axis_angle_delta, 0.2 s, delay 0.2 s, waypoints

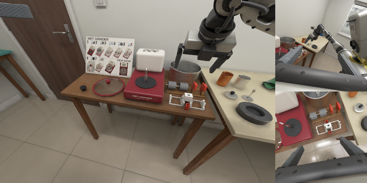R 426 -273 285, 38 -19 -90, -46 -89 0, 110. L 343 163 452, -4 -100 -7, -99 3 11, 110. Base. Head -10 40. Camera 123 -14 450, 76 -13 -64, -17 -99 0

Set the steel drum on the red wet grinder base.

right position: 0.1 0.0 0.0; rotation: -0.01 0.99 -0.14 0.2
left position: 0.1 0.0 0.0; rotation: 0.17 0.91 -0.38 0.1
base: 10.2 0.0 0.0
